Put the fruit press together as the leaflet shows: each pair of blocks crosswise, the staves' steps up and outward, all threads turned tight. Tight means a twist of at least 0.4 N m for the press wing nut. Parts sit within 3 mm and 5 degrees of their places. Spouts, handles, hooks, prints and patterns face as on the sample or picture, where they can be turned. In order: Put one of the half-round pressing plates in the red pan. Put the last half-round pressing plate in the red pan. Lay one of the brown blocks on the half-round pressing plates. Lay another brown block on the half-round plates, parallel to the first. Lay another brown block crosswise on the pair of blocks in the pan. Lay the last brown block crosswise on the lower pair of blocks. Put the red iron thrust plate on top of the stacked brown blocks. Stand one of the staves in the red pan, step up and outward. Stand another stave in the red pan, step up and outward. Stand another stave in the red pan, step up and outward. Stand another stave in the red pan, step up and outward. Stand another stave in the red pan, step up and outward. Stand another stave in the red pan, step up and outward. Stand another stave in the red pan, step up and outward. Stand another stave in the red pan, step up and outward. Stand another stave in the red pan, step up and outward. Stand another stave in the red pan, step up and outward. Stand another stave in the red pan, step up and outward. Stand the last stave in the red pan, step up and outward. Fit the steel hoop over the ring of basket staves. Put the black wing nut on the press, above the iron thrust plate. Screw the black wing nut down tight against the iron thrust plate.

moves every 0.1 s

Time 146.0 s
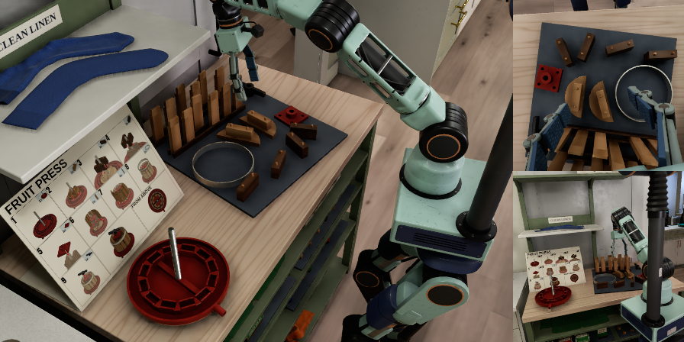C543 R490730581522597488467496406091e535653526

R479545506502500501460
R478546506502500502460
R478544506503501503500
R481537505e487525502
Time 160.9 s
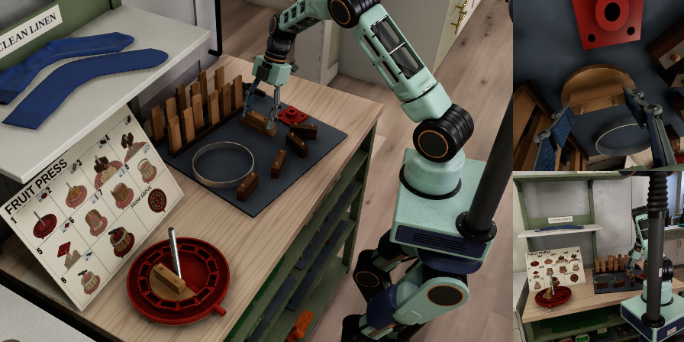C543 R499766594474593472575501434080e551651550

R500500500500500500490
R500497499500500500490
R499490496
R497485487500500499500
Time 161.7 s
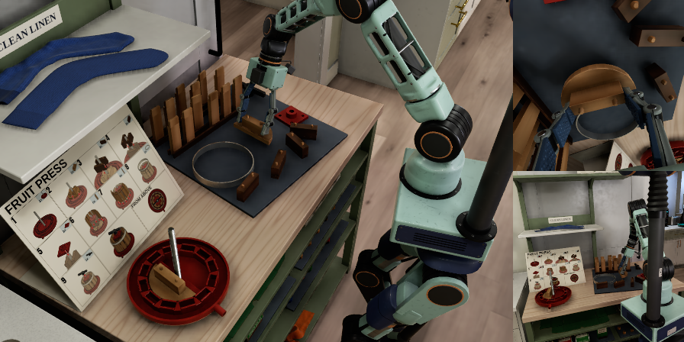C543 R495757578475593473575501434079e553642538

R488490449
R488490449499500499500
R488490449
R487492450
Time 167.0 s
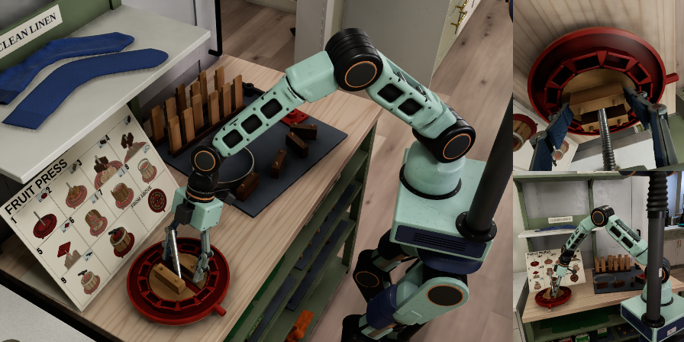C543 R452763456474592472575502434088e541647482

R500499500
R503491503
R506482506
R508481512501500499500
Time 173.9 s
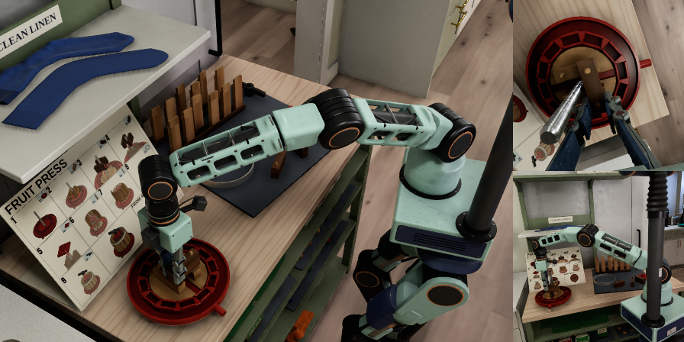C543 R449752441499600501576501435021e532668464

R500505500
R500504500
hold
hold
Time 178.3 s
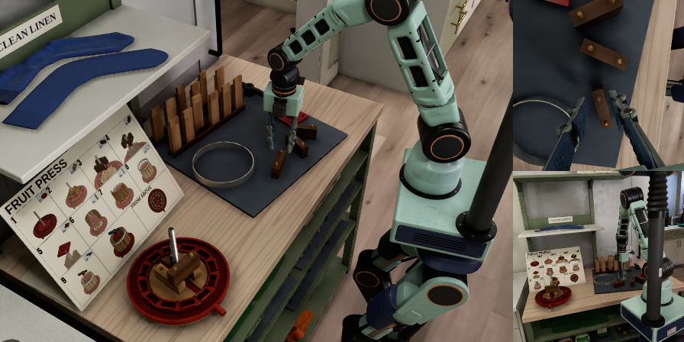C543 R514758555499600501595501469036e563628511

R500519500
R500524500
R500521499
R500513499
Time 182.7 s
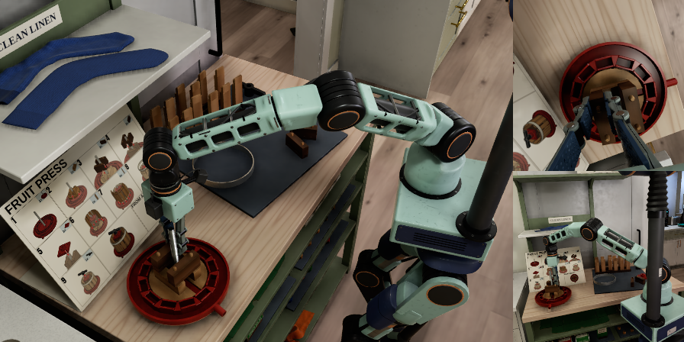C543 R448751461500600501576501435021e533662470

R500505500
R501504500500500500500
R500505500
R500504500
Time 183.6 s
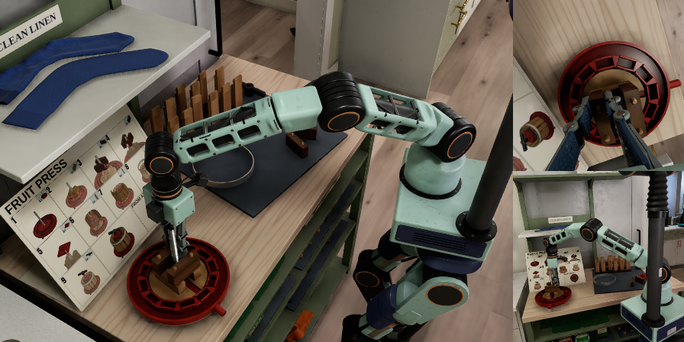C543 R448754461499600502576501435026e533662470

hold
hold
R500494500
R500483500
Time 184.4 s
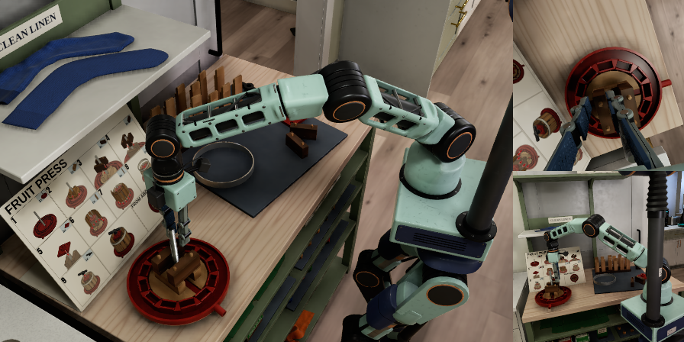C543 R451744464499600501575502434029e536657471

R522503531500502500500
R526507538500503500500
R529509542500503499500e518477511
R530509542500503499500
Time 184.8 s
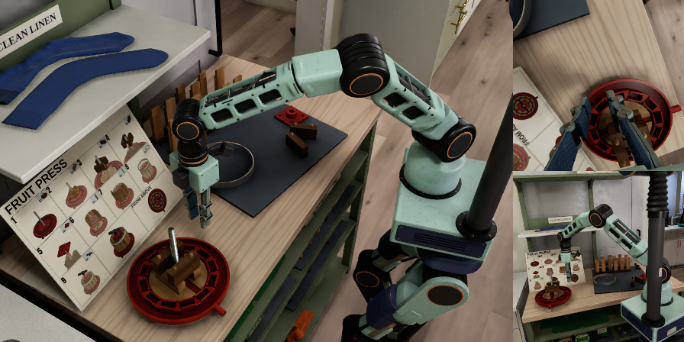C543 R463748481499600501573501431029e544646476

R529508542501503500500
R529507544501503500500
R530507543500503499540
R530508543500503499540
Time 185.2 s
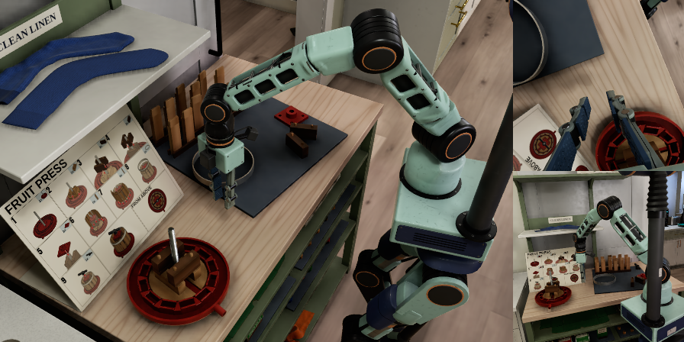C543 R476751499499600501569501428036e551638483

R529507543501503499540e511489514
R530506544501504499540e511490513
R530505543500504500540e510491515
R529505543500503500500
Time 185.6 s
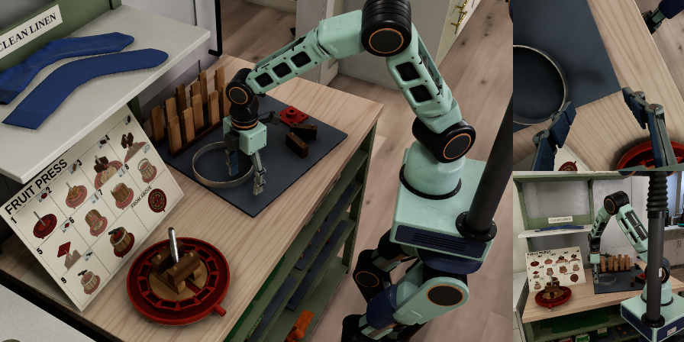C543 R490754518499600501565501424090e556633490

R529505543501503499500
R530506544501503499500
R530505544500503500500
R529504543500504500500
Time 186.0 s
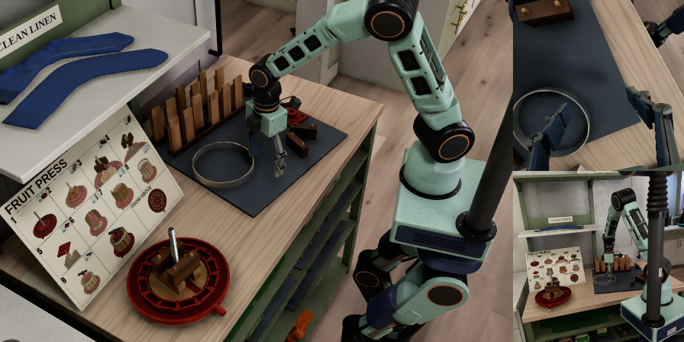C543 R502756535499600501562501422094e560630499

R530504543500504499500
R529504544501503499500
R530503544501503500500e501500515
R530503543500503500500
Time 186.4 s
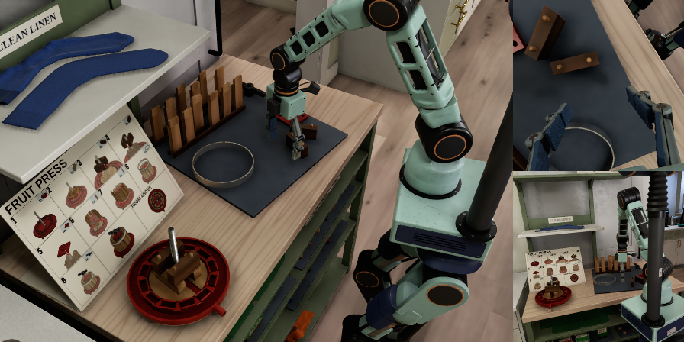C543 R517758556499600501557501418094e561629507

R527503539500503499500
R523502533501503499500
R514501521501502500500
R506501509
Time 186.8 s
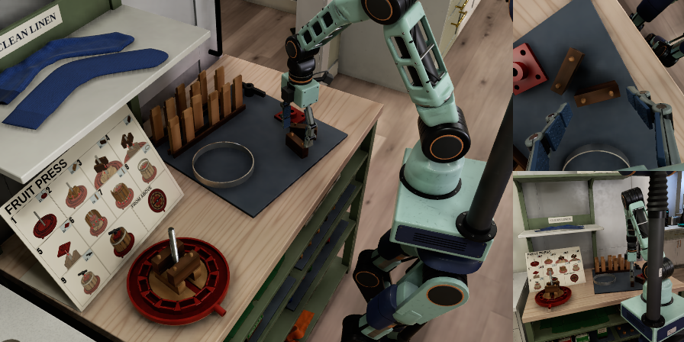C543 R526759568500600501555501416094e562629513

hold
hold
hold
R500509500
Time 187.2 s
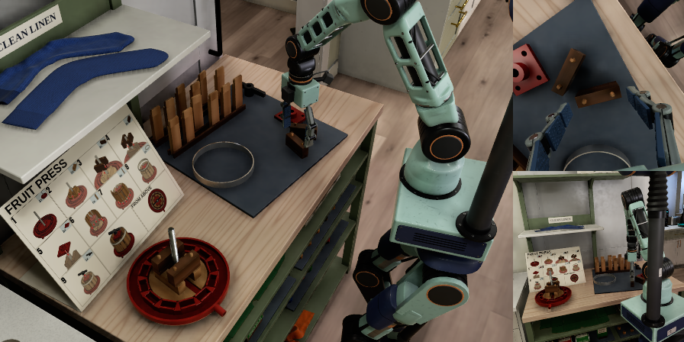C543 R526759568500600501555501416094e562629514

R500518500
R500521500
R500518500
R500511500
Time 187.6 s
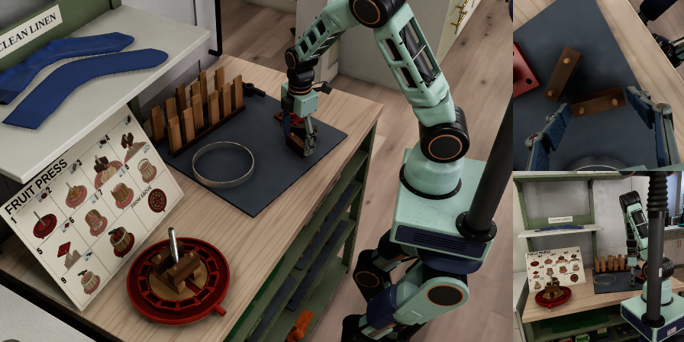C543 R526767568500600501555501416094e557632516

hold
R500500500
R500500500500500500460
R500500500500500500460
R500500500500500500460
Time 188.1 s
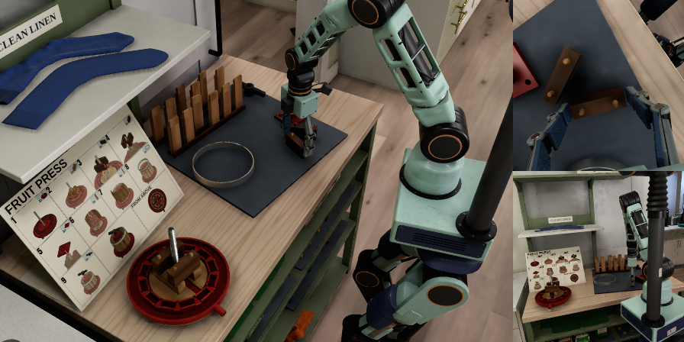C543 R526768568500600501555501416091e556633517

R500500500500500500460
R500500500500500500490
R500500500500500500490
R500499499500500500490
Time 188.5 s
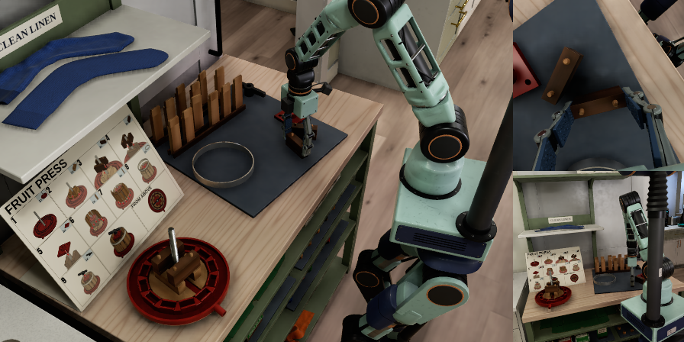C543 R526768568500600501555501416079e556633517

R498494497
R495488492500499500500
R487486480500498500500
R480487468500498500500
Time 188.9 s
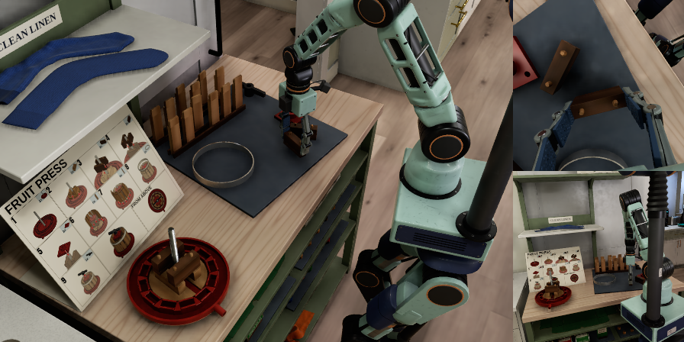C543 R525764566500600501555501417079e559631513

R475489460500498499500e502497475
R473490457499497499500
R472490455499497500500
R473489455500497500500
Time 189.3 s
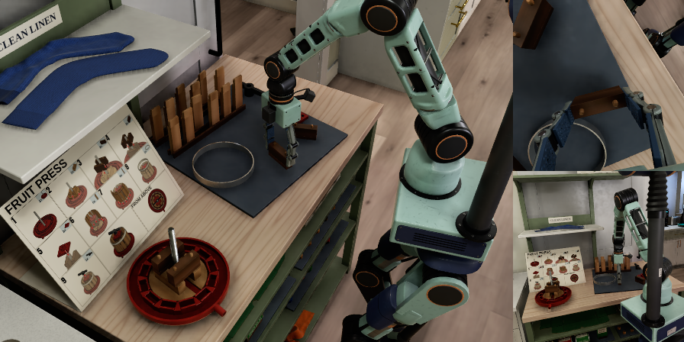C543 R511759546501600501559500419079e560630503

R473489455500497500500
R473489456499497500500
R472489456499496501500e499503482
R473489457500496501500
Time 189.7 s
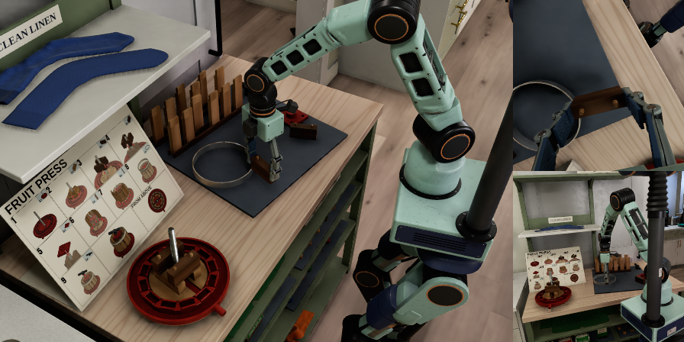C543 R500755529501600501562500422079e560630495

R473489455500497500500
R473489456499497500500
R472488456499497501500
R473489457500497501500
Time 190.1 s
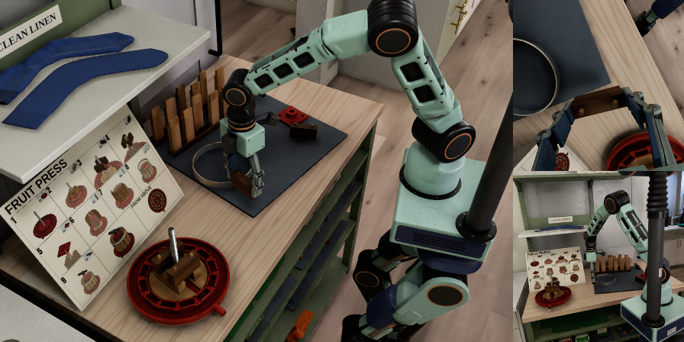C543 R486749507500600501567501425079e558632488

R473489456500497500500
R473490456500497500500e489512481
R472489456499496501500e488513481
R472490455499496501500
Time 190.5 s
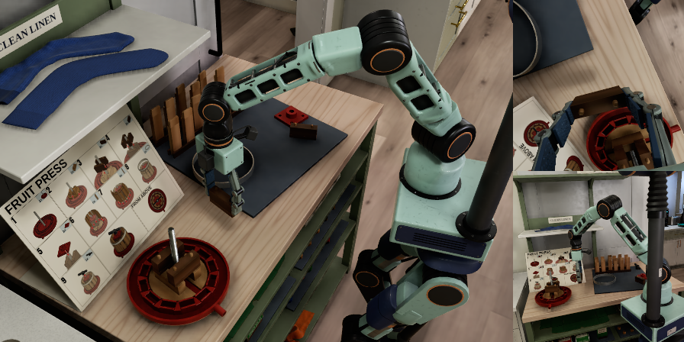C543 R473744487500600501570501429079e553638480

R473491456499497501500
R473492456500497501500
R472493456500497501500
R473495457499497500500
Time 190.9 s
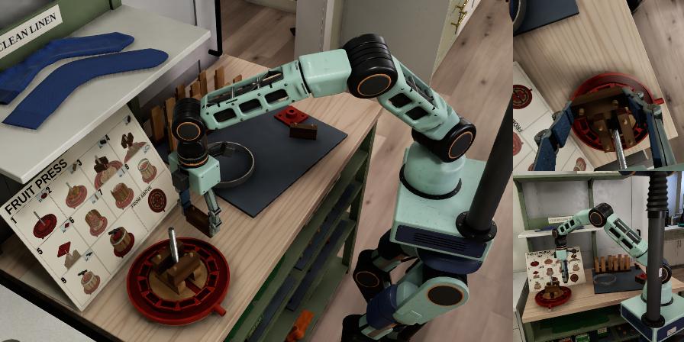C543 R461740468500600502574501433079e545647473

R477498464499497500500
R482499473499497501500
R490500486
hold
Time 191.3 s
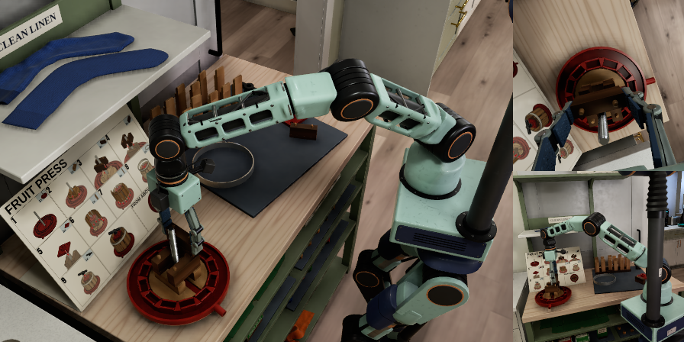C543 R453740456500600501576501435079e538655469

hold
hold
hold
R500501500500501500500
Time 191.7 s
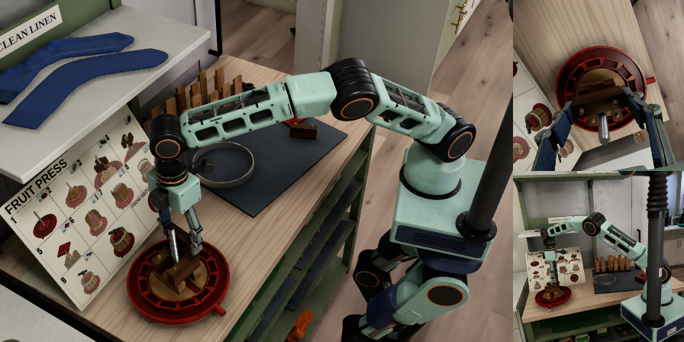C543 R453740456499600501576501435079e539655470

R500503500
R500505499
R499505499
R500505500
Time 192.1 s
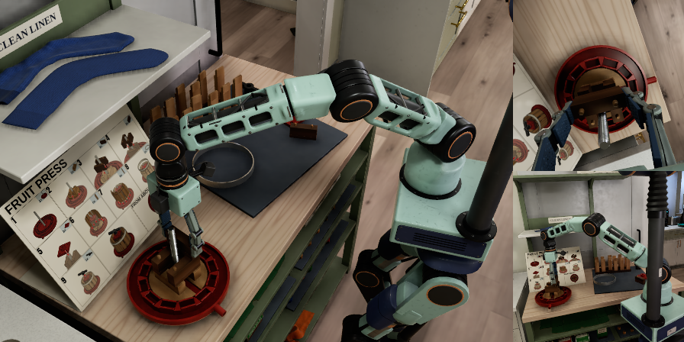C543 R453742456499600501576501435079e538656469

R500504500
R500504500
R500505500
Re501502496
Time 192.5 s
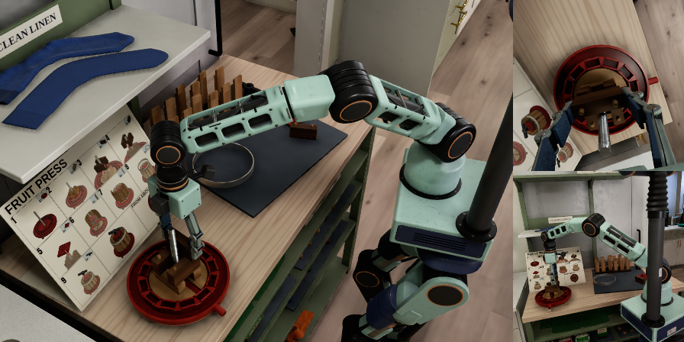C543 R453743456499600501576501435079e538656469

hold
hold
hold
R500502500500500500510
R500502500500500500508
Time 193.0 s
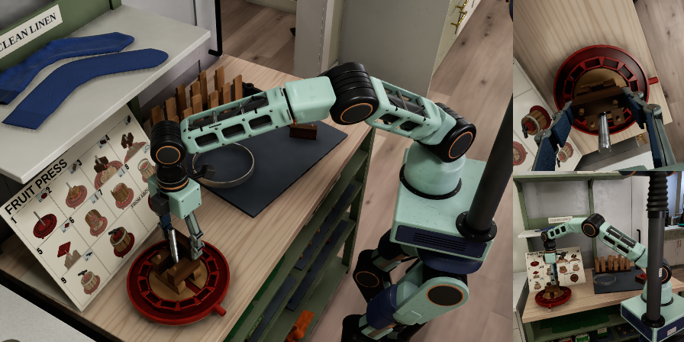C543 R453743456499600501576501435080e538656468

hold
hold
R500493500
R500482500
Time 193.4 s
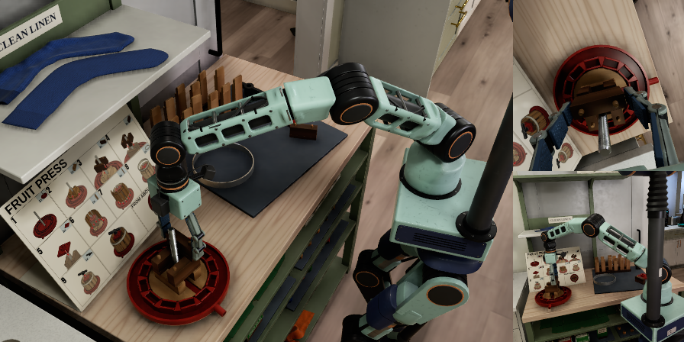C543 R453744456499600501576501435088e538656468

R502478502
R503483505
R508492514500498500500
R516501527500497500500
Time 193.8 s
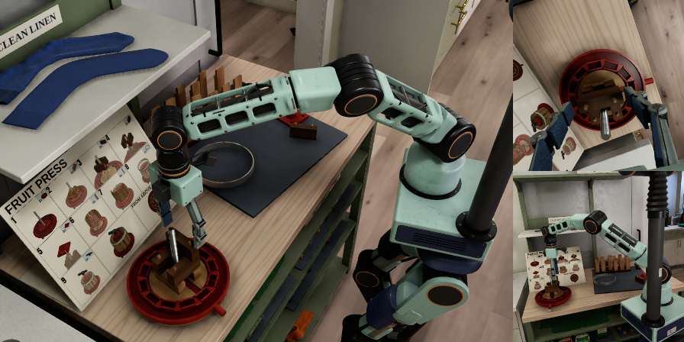C543 R454736459499600501576501436087e541652470

R523507537500496500500
R526510543500495500500
R527511545500495500500
R527510546501495499500e516481516
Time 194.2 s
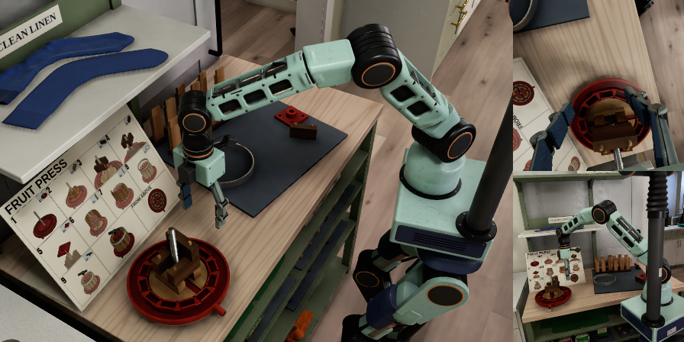C543 R464739474499600500580501440087e550641478

R527510546501494499507e515484515
R527510547501494499500e514485517
R528509548500495500500e513487519
R527509546500495500500
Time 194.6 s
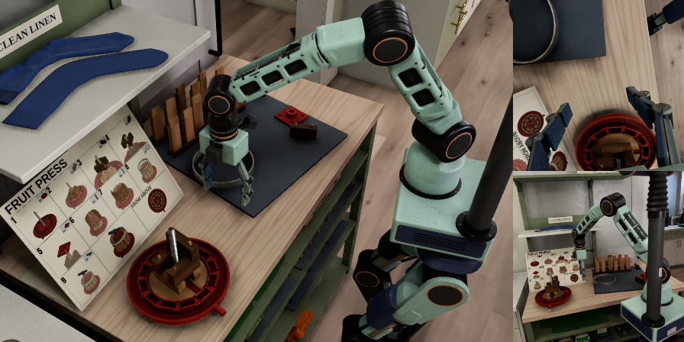C543 R478744497499600500585501448094e556634486

R527509546501495499500
R527509546501495499500
R527509547501495499500
R527508547501495500500
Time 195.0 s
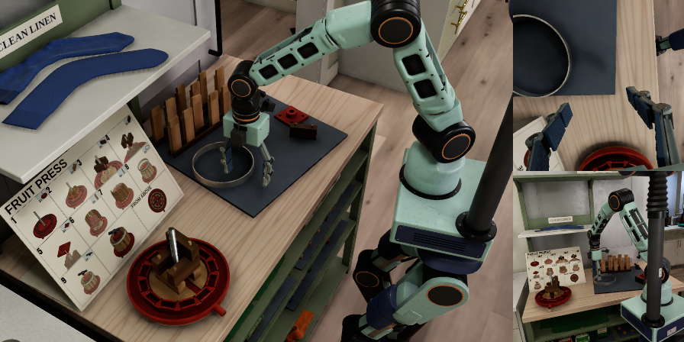C543 R491749518499600501589501455094e561630495

R527507546500495500500
R528507546500495500500
R527507546501495499500e503498514
R527507547501495499500e501499514
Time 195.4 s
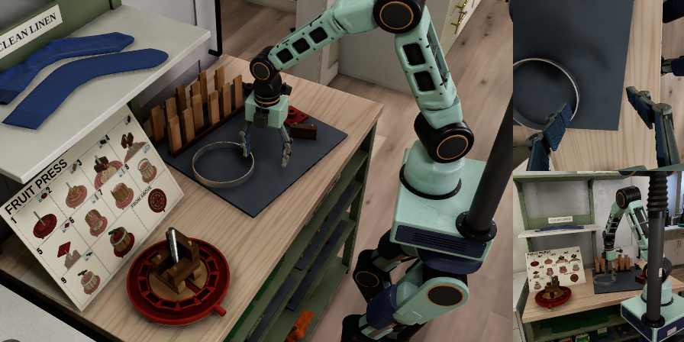C543 R504752538499600501593501462095e564628503

R527508546500495500500e500500517
R527507546500495500500
R527507547501495499500
R527507547501495499500
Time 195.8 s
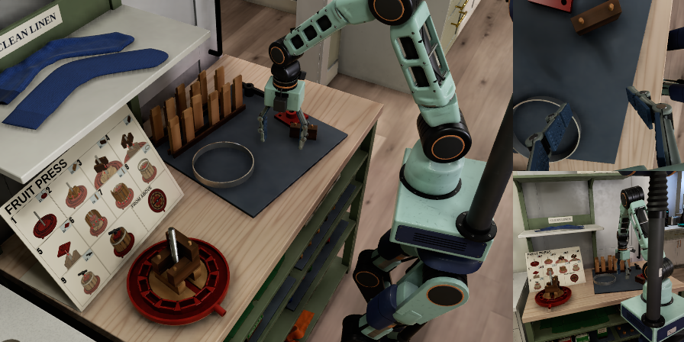C543 R516755558500600500595501470094e564628511

R527507547501494500500
R528506547501494500500
R525506542501495500500
R520505534500496500500
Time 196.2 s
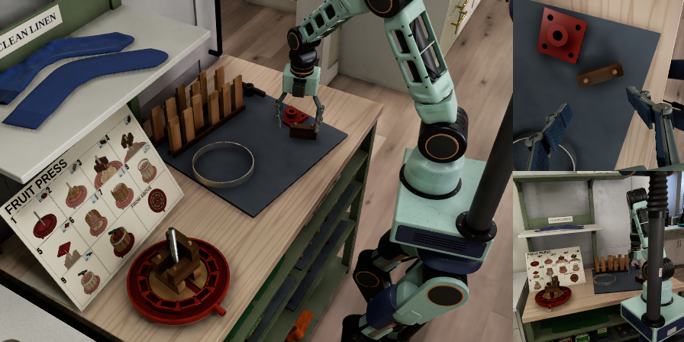C543 R529758578499600501598501478094e564630522

R514503523
R506501510
R501500502
hold
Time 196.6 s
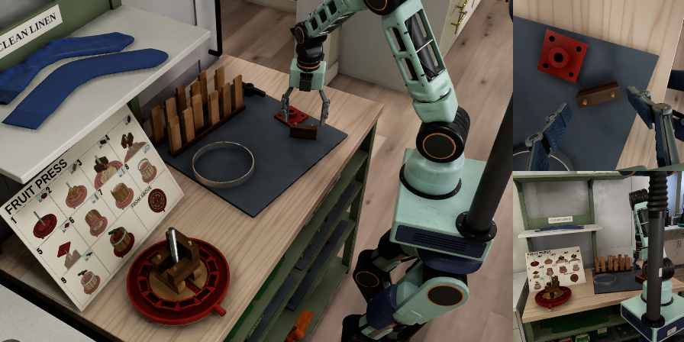C543 R533759584500600500598500480094e564631526

R500500500501500500500
hold
hold
R500509500e493504500
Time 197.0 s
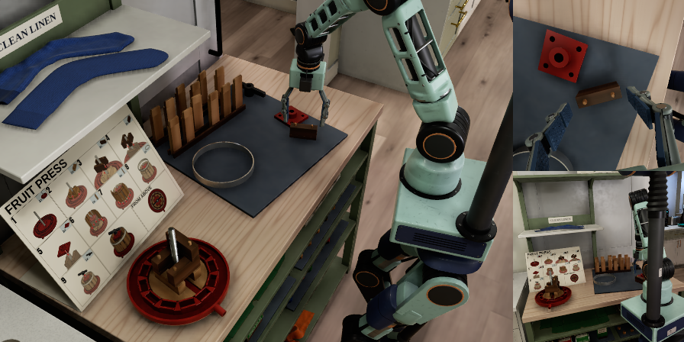C543 R533759584500600501598501480094e564631525

R500518499
R500521499
R500519500
R500512500
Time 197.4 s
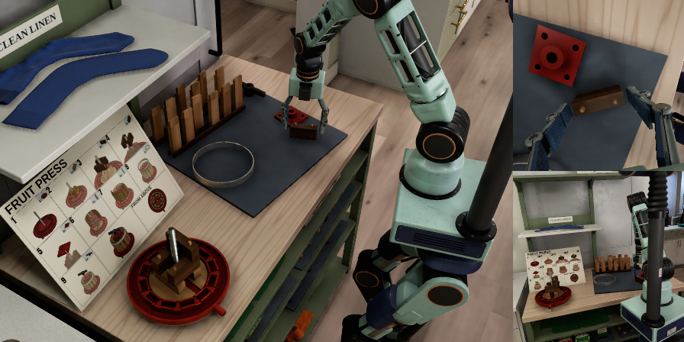C543 R533766584500600501598501480095e559634528

hold
hold
R501499500500500500460
R500500500500500500460
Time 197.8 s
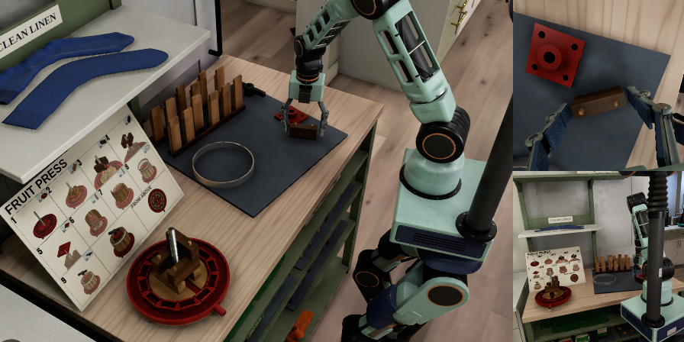C543 R533768584500600501598501480094e559634528

R500500500500500500460
R500500500500500500460
R500500500500500500490
R500500500500500500490
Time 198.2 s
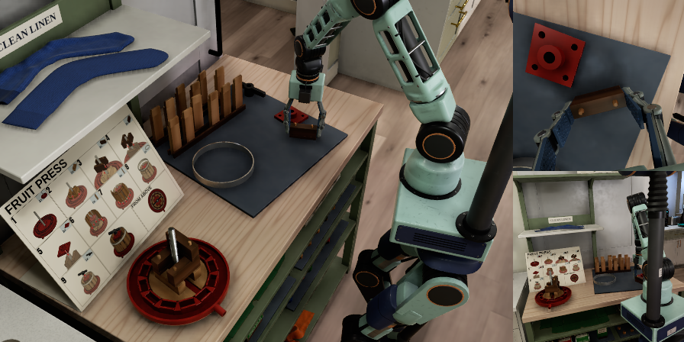C543 R533768584500600501598501480079e559634528

R500499499500500500490
R498494495
R495488489
R488483476
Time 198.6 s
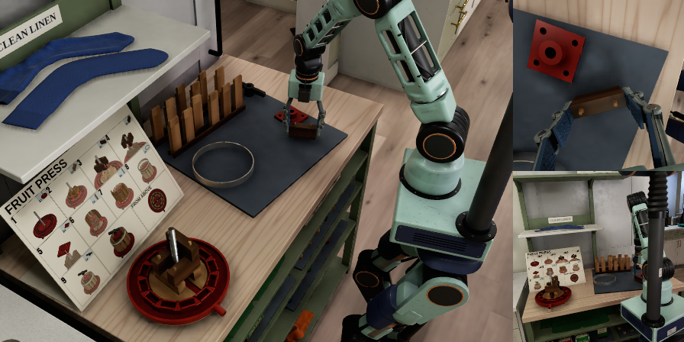C543 R531765581499600501598501480079e560633526

R483481463500501500500
R480480455500502500500
R479480454499502501500
R479481454
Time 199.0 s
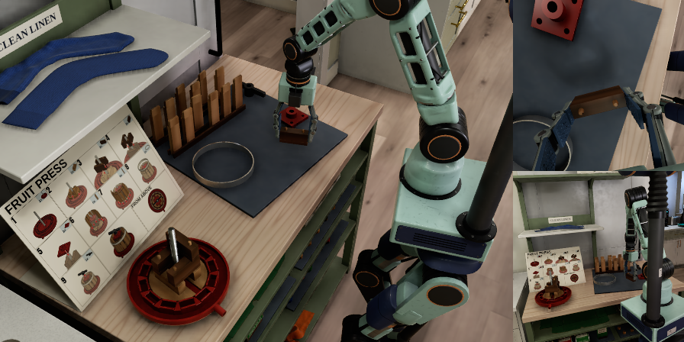C543 R523757563499600502597502478079e566627514

R479482453499501501500e514492478
R479482453499502501500e513493480
R479482452499502501500e513494484
R479483452499502501500e511496486
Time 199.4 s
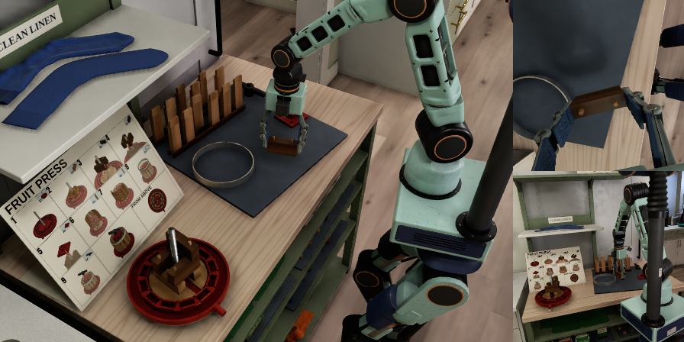C543 R513749543497600501597503475079e573624505

R478484452499502501500
R478485453499502501500
R479485453499502501500
R479485452499502501500
